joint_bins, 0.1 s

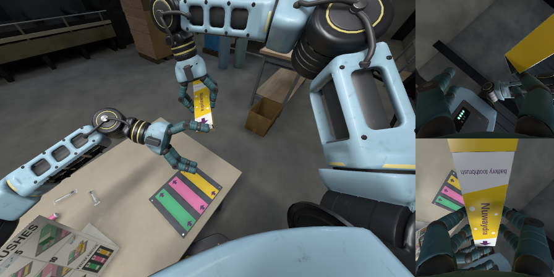R joints 123 19 -113 74 -55 107 -23, 474 -134 1299, -23 -20 -95, -29 -92 27, 46, tips 19 -31 131, 19 31 131, -19 31 131, -19 -31 131. L joints 65 35 -68 107 -44 59 -30, 340 -76 1261, -46 -85 -26, 43 -47 78, 101, tips 19 59 131, 19 -58 131, -19 -59 131, -19 59 131. Torso joints 870. Base. Head -20 50. Camera 127 -26 1566, 60 -22 -77, -34 -94 0

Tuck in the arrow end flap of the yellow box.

128 128 128 128 128 128 128 71 128 128 128 128 128 128 128 128 128 128 128 128 127 127 130 126 128 130 120 237 128 128 128 128 128 128 128 128 128 128 128 128 128 128 128 128 128 128
